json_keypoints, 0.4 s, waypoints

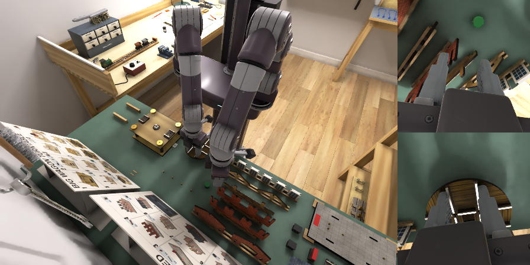R 357 66 818, 1 1 -100, 1 -100 -1, 37. L 436 226 892, -1 0 -100, -86 -51 1, 39. Base. Camera 731 349 1508, -52 -36 -77, -58 82 1
{"right": {"points": [356.1, 64.8, 937.9, 356.4, 94.4, 818.2, 357.1, 37.8, 817.6]}, "left": {"points": [437.2, 226.3, 1011.7, 410.7, 211.2, 891.9, 461.7, 241.3, 891.5]}, "base": [0.0, 0.0, 0.000]}

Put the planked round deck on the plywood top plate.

{"right": {"points": [363.5, 23.3, 999.2, 363.4, 46.9, 879.4, 364.0, 1.7, 879.1]}, "left": {"points": [436.9, 226.1, 1011.8, 410.4, 211.1, 892.0, 461.4, 241.2, 891.6]}, "base": [-0.2, 0.1, 0.000]}
